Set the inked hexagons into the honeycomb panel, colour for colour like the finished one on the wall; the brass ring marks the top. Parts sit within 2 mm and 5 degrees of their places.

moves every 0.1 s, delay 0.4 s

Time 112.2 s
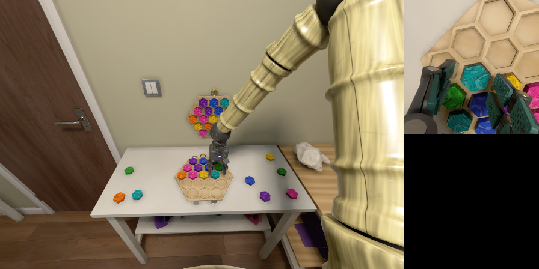C537 R520648379500600500400500494057e567488337 E487536

R549499503500497499500e540505487
R549499503500497499500
R550500504500497499500
R551500504500498499500
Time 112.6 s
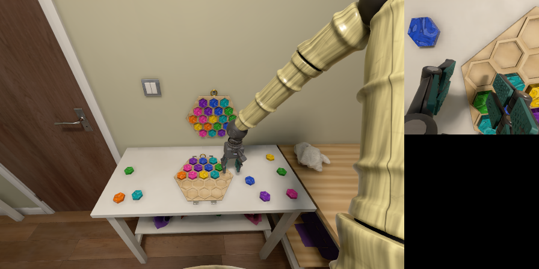C537 R538647380499600500401499489057e585489333 E487536

R550500503500498499500e540509482
R549499503500497499500
R550500503500497499500
R550501504500497499500e534512481
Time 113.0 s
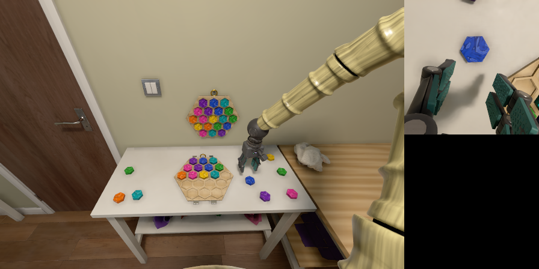C537 R560647382499600500401499485057e603491327 E487536

R548503504500497499500e534514482
R545504503500497499500
R537505503500497499500
R528505502500497499500
